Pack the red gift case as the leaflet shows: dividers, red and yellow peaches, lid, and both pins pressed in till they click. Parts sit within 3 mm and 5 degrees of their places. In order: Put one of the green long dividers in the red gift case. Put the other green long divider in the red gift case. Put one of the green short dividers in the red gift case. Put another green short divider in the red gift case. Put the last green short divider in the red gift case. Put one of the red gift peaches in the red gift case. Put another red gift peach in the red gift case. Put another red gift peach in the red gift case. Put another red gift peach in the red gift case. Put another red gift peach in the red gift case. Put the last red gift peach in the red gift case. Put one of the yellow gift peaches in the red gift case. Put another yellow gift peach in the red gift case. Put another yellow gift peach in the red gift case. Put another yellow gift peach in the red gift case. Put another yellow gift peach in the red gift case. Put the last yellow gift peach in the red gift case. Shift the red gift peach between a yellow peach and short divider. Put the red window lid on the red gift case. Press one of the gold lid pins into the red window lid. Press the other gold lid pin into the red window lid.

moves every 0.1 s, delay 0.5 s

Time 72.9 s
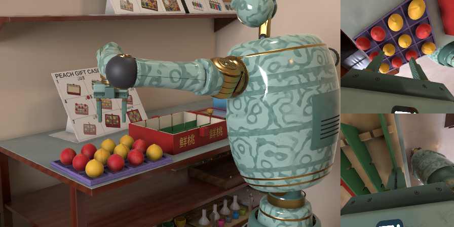C513 R594625735501600500570500429003e664553741 L448595624500600500600500501068e466542554

R498465499500498499500
R491463496500492499500
R482465491500485500500e478485514
R469477485500482500500e464480521
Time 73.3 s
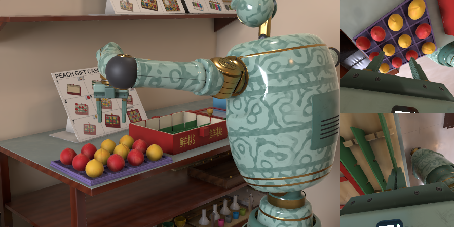C513 R594619735500600500570500429003e665553740 L448595624500600500600500501068e466542554

R460491480500481500500
R456500478499481500500
R454502478499480500500
R455503478499480501500
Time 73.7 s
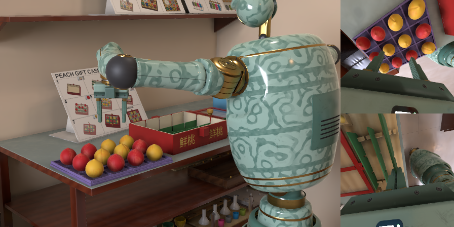C513 R592603734501600501575500434003e664550741 L448595624500600500600500501068e466542554

R454503477499480501500
R454503477499481501500
R454502477500481501500
R454502478500480501500
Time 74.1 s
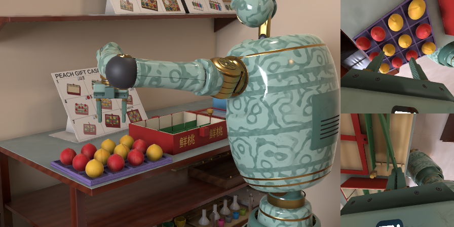C513 R576599726501600501590499457003e645542750 L448595624500600500600500501068e466542554

R454503477499480501500
R455503478499481501500
R454502478499481501500
R454502477500480501500
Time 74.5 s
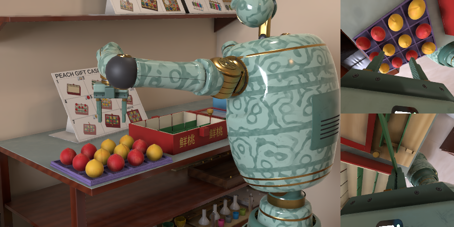C513 R559600718502600500598498480003e621539754 L448595624500600500600500501068e466542554

R454503477500480501500
R454503477500481501500
R455503478499481501500
R455503478499481502500
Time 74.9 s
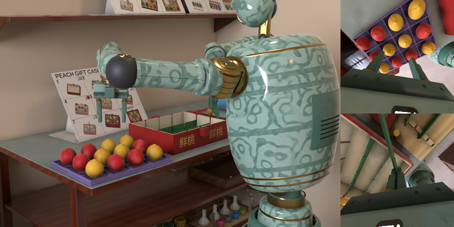C513 R538601708502600500599498511003e598538750 L448595624500600500600500501068e466542554

R455503478500481502500
R454503478500480501500
R456502479500481501500
R466502483500485501500
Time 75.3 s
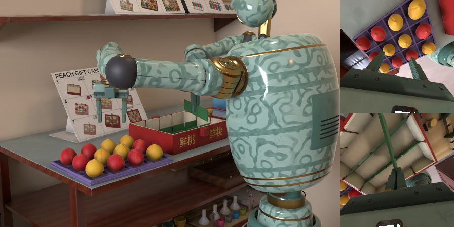C513 R521602700502600501594498535003e578537741 L448595624500600500600500501068e466542554

R476501489500490502500
R488501495
R496500499500498501500
hold
